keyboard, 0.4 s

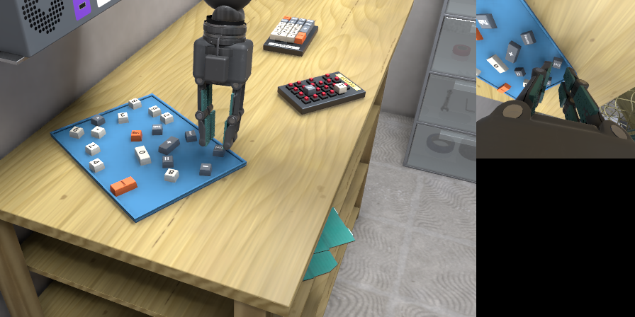R -26 484 700, -6 97 -25, 97 0 -23, 25. Camera 539, 1 61 79, 100 -1 0

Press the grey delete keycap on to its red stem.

> a3 f4 s6 q1
